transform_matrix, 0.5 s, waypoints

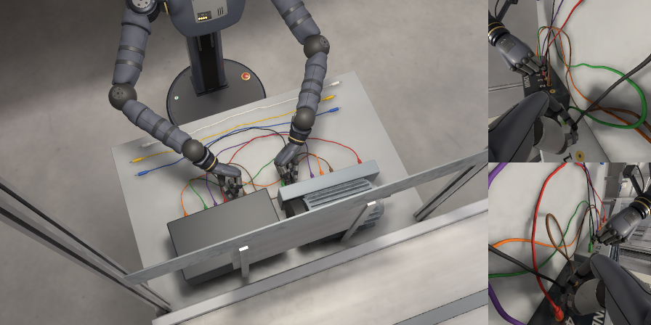R 742 -133 56, 76 -8 -65, -2 99 -14, 1, tips 13 35 125, 16 57 127, 7 44 67, -10 42 60, -21 41 54. L 754 79 56, 74 8 -67, 2 99 14, 2, tips 13 -34 124, 16 -58 125, 7 -44 68, -10 -42 60, -21 -40 55. Base. Camera 1278 -254 1688, -36 11 -93, 33 94 -2
right matrix: -0.651 -0.020 0.759 0.742 -0.122 0.989 -0.079 -0.133 -0.749 -0.144 -0.646 0.056; gripper: 0.001; thumb: 0.013 0.035 0.125; index: 0.016 0.057 0.127; middle: 0.007 0.044 0.067; ring: -0.010 0.042 0.060; little: -0.021 0.041 0.054
left matrix: -0.670 0.020 0.742 0.754 0.115 0.990 0.077 0.079 -0.734 0.137 -0.666 0.056; gripper: 0.002; thumb: 0.013 -0.034 0.124; index: 0.016 -0.058 0.125; middle: 0.007 -0.044 0.068; ring: -0.010 -0.042 0.060; little: -0.021 -0.040 0.055
base: 0.000 0.000 0.000

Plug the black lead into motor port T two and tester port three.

right matrix: -0.650 -0.019 0.760 0.730 -0.122 0.989 -0.079 -0.130 -0.751 -0.144 -0.645 0.065; gripper: 0.000; thumb: 0.015 0.043 0.123; index: 0.017 0.049 0.125; middle: 0.007 0.044 0.068; ring: -0.010 0.042 0.059; little: -0.022 0.041 0.054
left gripper: 0.000; thumb: 0.013 -0.040 0.123; index: 0.016 -0.053 0.124; middle: 0.007 -0.044 0.067
